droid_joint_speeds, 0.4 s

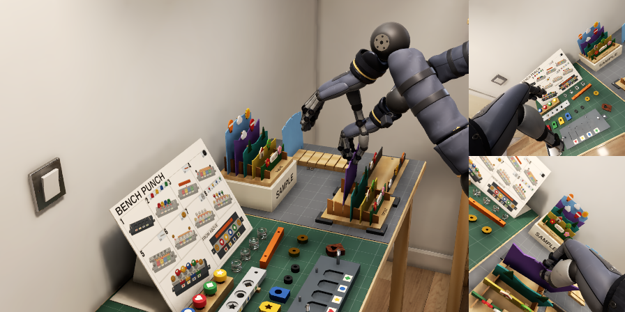R joints 59 11 -85 106 20 -91 82, 475 70 165, 7 2 -100, 99 12 8, 0, tips 15 37 125, 21 51 126, 4 52 124, -12 51 122, -27 50 109. L joints 3 73 39 118 79 -100 17, 404 459 432, 0 0 -100, -100 0 0, 96, tips 15 12 123, 21 -106 124, 4 -106 125, -13 -107 122, -28 -104 102. Torso joints 812. Base. Camera 50 1599 929, 42 -80 -43, -89 -45 -4

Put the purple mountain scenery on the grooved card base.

[-0.03, -0.04, 0.04, -0.07, 0.03, -0.07, 0.06, 1.00, 0.000, 0.000, 0.000, 0.000, 0.000, 0.000, 0.000, 0.000, 0.000, -0.003, 0.001, 0.000, -0.003, 0.000, -0.001, 0.00, 0.00, 0.00, 0.01, 0.00, 0.00, 0.01, 0.00, 0.000, 0.000, 0.000, 0.000, 0.000, 0.000, 0.000, 0.000, 0.000, 0.000, 0.000, 0.000, 0.000, 0.000, 0.000, 0.000, 0.000, 0.000, 0.000]
